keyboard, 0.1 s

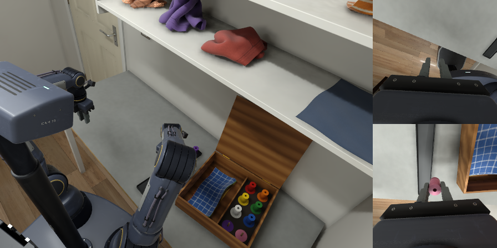R 10 895 624, 0 100 -1, 81 0 -59, 29. L -383 793 782, 0 100 0, 88 0 -48, 23. Base. Camera 1835, 7 70 71, 99 -10 0

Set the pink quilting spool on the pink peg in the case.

R> d17 r1 s13 x4
